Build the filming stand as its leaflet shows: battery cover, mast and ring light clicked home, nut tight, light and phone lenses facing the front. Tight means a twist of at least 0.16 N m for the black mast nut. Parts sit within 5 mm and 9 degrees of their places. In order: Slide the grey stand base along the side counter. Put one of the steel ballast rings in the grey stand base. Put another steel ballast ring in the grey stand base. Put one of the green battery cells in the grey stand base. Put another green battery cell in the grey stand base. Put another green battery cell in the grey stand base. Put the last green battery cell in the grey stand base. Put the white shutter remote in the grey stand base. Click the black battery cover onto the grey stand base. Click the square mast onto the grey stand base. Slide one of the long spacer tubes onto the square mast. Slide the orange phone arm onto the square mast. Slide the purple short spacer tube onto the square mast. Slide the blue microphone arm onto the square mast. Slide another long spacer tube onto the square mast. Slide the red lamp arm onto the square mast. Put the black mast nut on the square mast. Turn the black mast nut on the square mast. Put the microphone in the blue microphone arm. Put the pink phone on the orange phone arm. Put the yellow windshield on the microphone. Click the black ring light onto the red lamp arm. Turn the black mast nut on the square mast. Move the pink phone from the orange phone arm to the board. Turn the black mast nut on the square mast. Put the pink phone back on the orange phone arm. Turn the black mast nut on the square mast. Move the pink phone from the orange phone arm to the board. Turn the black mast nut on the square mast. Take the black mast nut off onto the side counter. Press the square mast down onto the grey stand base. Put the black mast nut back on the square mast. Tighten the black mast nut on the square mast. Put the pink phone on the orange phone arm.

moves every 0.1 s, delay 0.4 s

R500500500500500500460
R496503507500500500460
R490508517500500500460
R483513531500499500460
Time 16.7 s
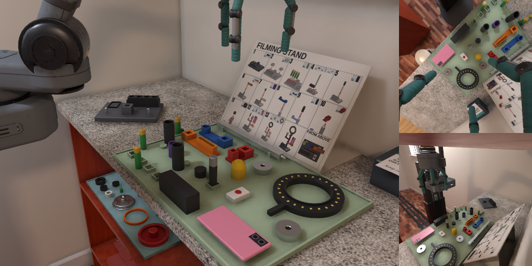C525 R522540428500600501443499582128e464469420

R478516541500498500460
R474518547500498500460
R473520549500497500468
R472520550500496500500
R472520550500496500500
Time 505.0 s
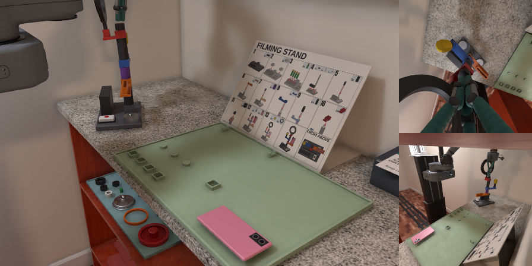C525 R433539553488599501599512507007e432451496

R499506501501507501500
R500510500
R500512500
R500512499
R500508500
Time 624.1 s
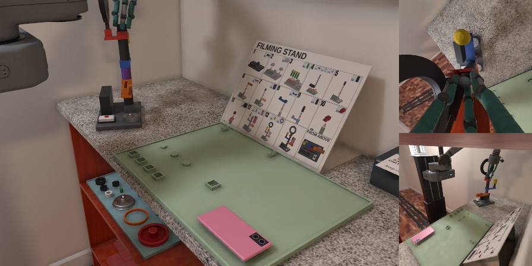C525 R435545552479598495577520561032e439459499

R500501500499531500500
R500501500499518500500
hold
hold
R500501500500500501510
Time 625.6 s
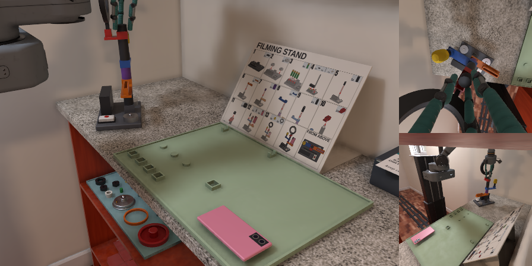C525 R435545551482598511598519490039e439453489

R500500500500463500500
R500501500500472500500
R500501500500483500500
R500500500500493500488
hold
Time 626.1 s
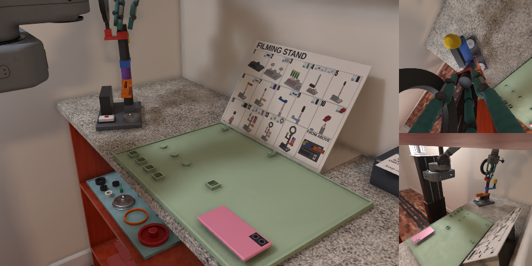C525 R435545552479598496581519555039e439459500

hold
hold
hold
hold
hold
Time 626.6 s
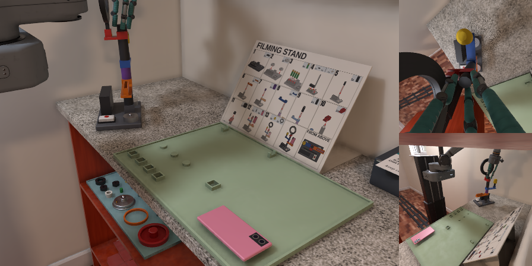C525 R435545552480598492568520571033e438460502

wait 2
R500500500500506500500
R500501500500514500500
R501501500500524500500
R501502500500533500500
R501502499500541500500
R500502499500545500500e501489477
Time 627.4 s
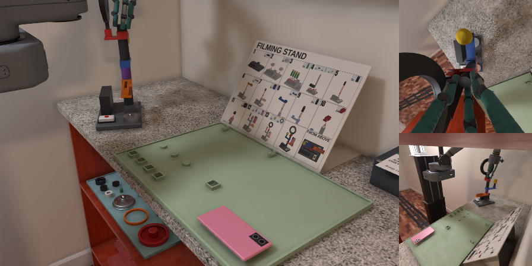C525 R435545552479598494575520564032e439460500

R500502499500540500500
R500501500500531500500
R501501500499519500500
hold
R501500500
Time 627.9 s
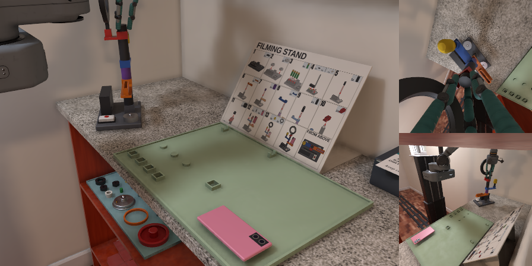C525 R435545551481598510598519499032e439454490

hold
hold
R501500500500504500500
R501501500500508500500
R501501500500510500500
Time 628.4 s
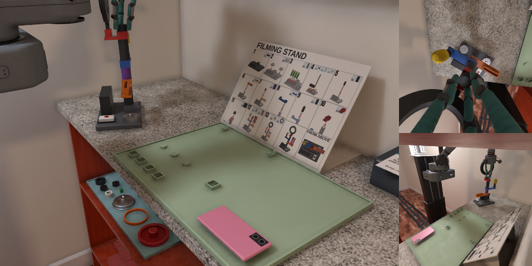C525 R435545551483598512597519483031e438452488

R501501500500511501500
R501501500500508501500
hold
hold
R500501500500506500500
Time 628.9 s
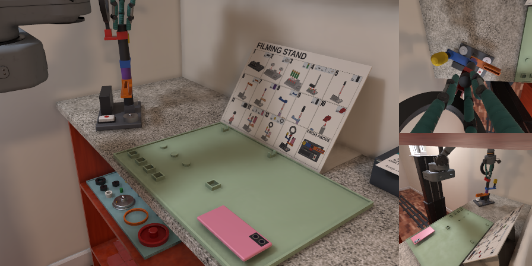C525 R435545551485598514594519471032e438451487

R500501500500510500500
Re497495500
hold
hold
hold
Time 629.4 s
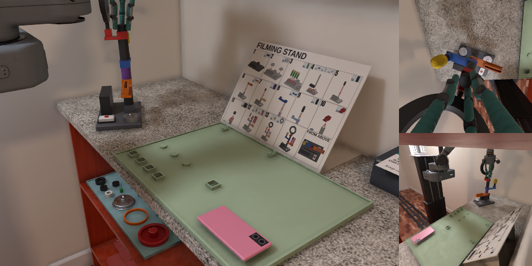C525 R435545551486598516591519462031e437451486

hold
hold
hold
hold
hold
R500501499499501500510
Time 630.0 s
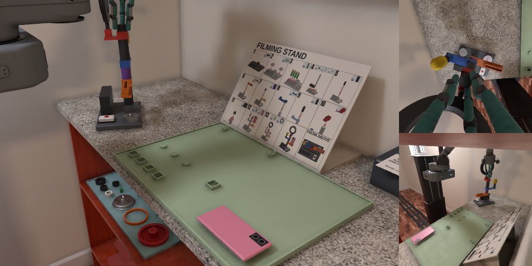C525 R435545551487598516590519461031e437450486

R500501499499501500507
R500500500500501501500
hold
R501497500
R503491500
R508486498
R516483493
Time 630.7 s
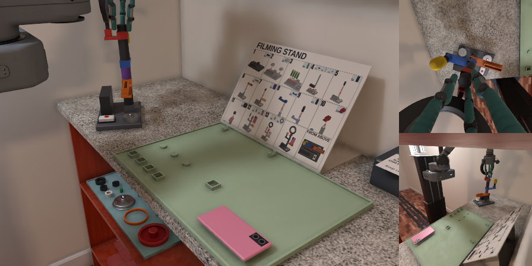C525 R435545551486598516590519460039e437450486

R526484484
R535487473
R540493463500498499540
R539500455500493498540
R536507450500488497540
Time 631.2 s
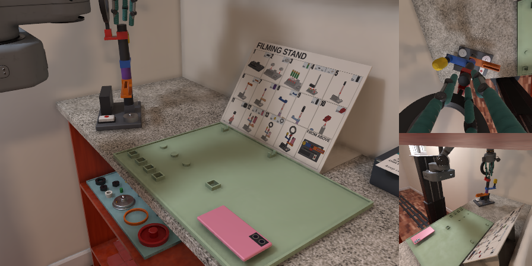C525 R440539549486598516590519460038e440447482

R533512447500485497540
R531516446500482496540
R529518445500480496540
R527519446500479496540
R526521446500478496536
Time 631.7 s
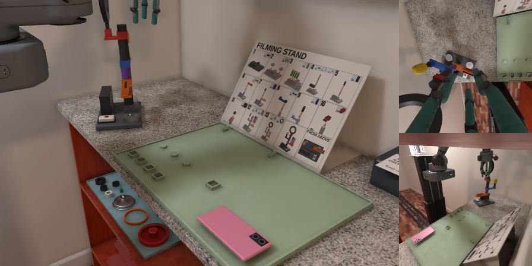C525 R460538526487598516595517472056e448443464

R525522445500476495500
R525523445499475495500
R524523445499475495500
R524524445499475496500e516508474
R524524445500474496500
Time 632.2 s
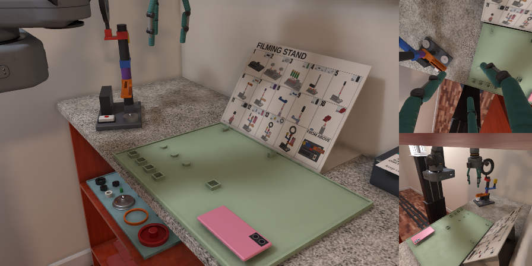C525 R475549497489599513599509511100e455442448

R523524445500474496500
R522525445499474496500
R522526446499474496500
R522527446499474496500
R522527446499475497500
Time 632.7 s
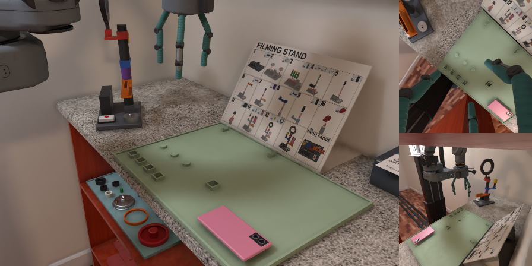C525 R489562467492599509583502556114e464446435

R522527446498475497500
R522528447498476497500
R521529447499477497500
R521529447499479497500
R520530447498480497500
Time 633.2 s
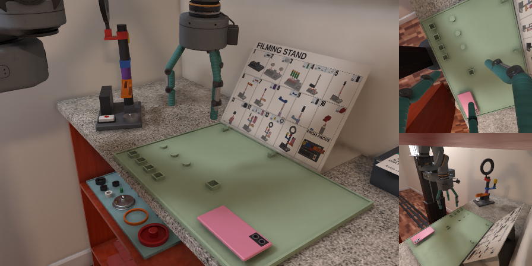C525 R500577438495600505547498588114e476455421

R520532448498481498500
R520534451498484498500
R518535456499488498500
R514533466499492498500
R508528480
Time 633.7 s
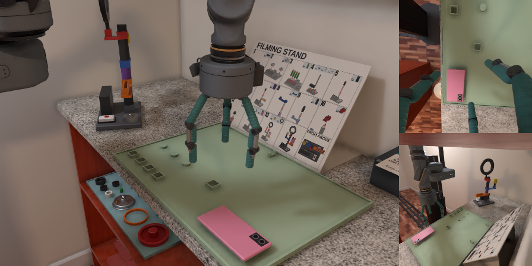C525 R512593409498600501508499600114e487469404

R504519493
R502508500
hold
R500500500
hold
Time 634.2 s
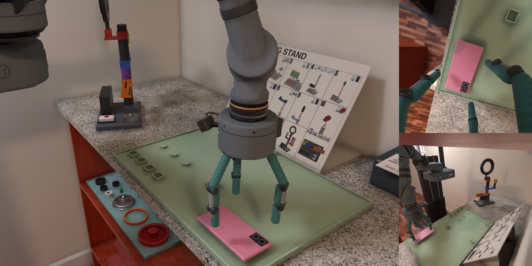C525 R518610391499600500491500600114e493484393

R501502500
R502504502
R502506502
R502507501
R501510500
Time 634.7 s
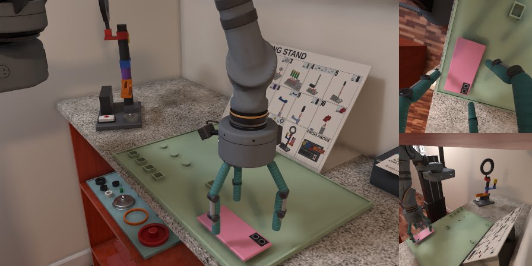C525 R519612391500600500492500600114e493485393

R499516500e501515499
R499517500e502517499
R500513500e500513499
R501507500e502507500
R500503500e501503500
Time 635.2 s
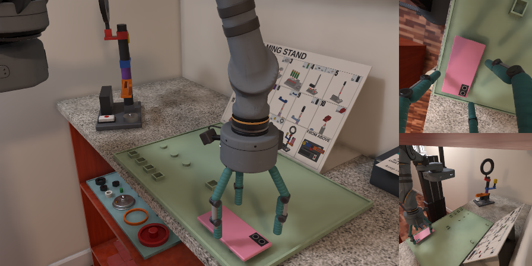C525 R519616391500600500492500600114e495490393

hold
hold
R499500500500500500478
R500500500
hold
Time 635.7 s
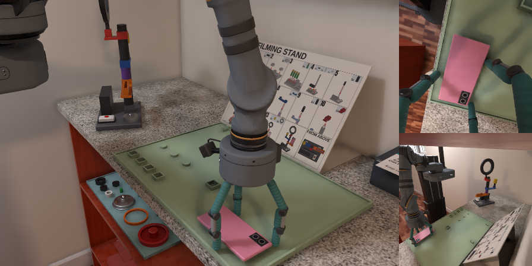C525 R520621391500600500492500600114e495494393

hold
hold
hold
hold
hold
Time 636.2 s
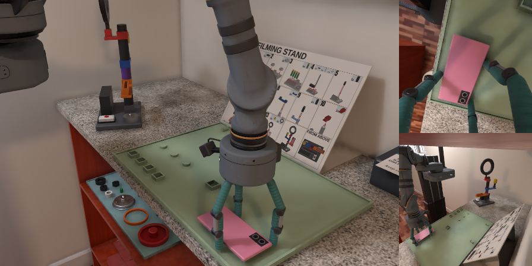C525 R520621391500600500492500600101e495494393

R500499500
R500495500
R500489500
R500482500
R500480500
R500484500
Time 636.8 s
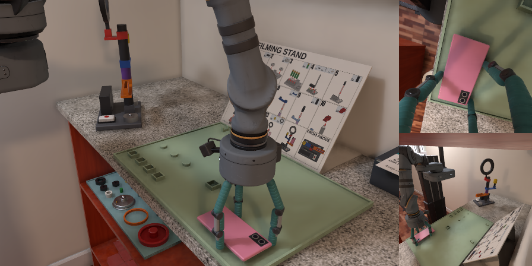C525 R519620391500600500492500600100e495493393

R500491500
R500496500
hold
hold
R495486502500499501500
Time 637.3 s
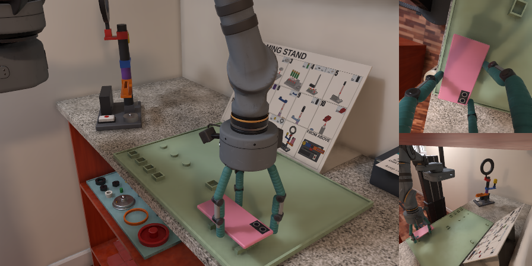C525 R520612391500600500492500600100e493486393

R489472506500499502500
R476464513499496506500
R462463521497492510500
R455466528493489514500
R452470532490488516500
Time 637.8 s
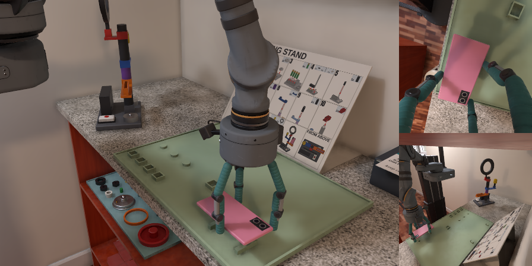C525 R518606393499600500491500600100e491480394

R452474536486487516500
R452477538483485514500
R453479539479484511500e485497575
R455479540476483507500
R458481540474483503500
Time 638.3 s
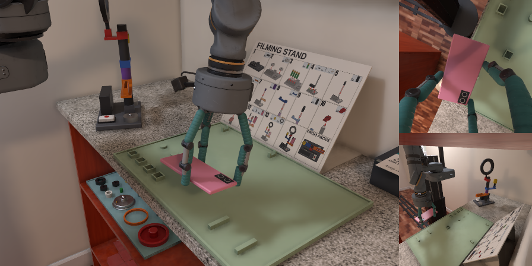C525 R497590405480597487474507596100e485465414

R462482540474482498500
R467484540476481493500
R470485540478481489500
R472486539481481485500
R475487539483481482500
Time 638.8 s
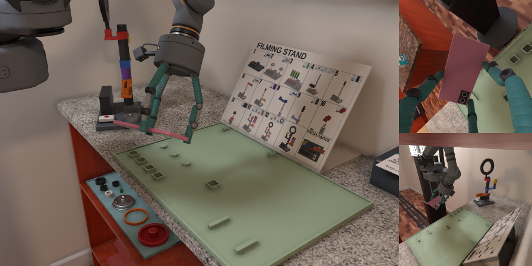C525 R473579426480579442445539574100e471466459

R477489539486480481500
R479490540490480480500
R481489540494479478500
R482489540496479477500
R483491541499478478500
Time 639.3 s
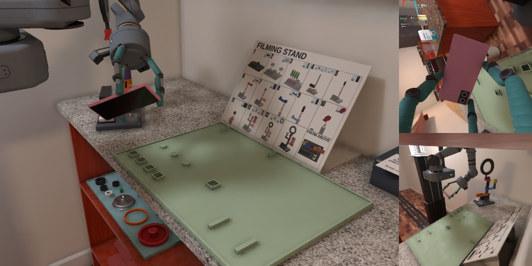C525 R458571447524551417443576530100e435478497

R483492542502478478500
R484491543504477478500
R485492544506477479500
R486492545509477481500
R487493546511476483500
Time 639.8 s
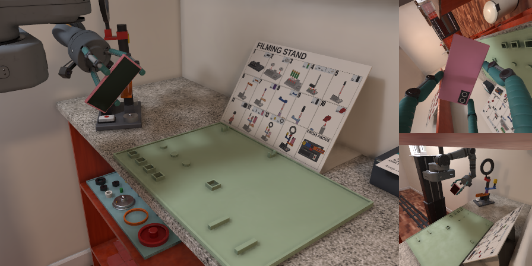C525 R448566470571524433473596506100e397492509

R488494549512476484500
R489494551513476485500
R489495554515475487500
R490497557516475489500
R493502557514479491500
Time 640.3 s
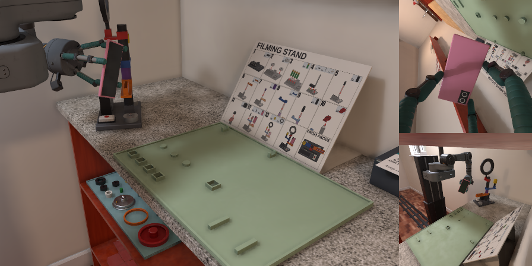C525 R440561494596500472506598518100e373505509

R495507553510484494500
R498513538505490497500
R501516521
R502511507e506512499
R502504501e505505497
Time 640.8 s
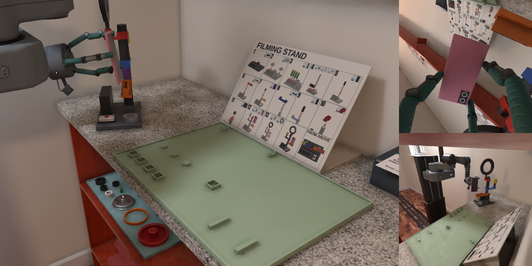C525 R434560524598481509513587548100e367518512

Re501500500
hold
hold
hold
hold
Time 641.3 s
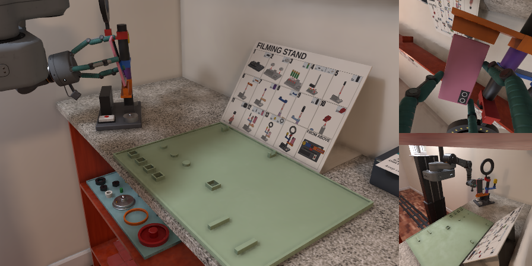C525 R434566532597479514511585551100e369523513

R501502500500500499500
R500503500
R499503500
R499502500
R499501500
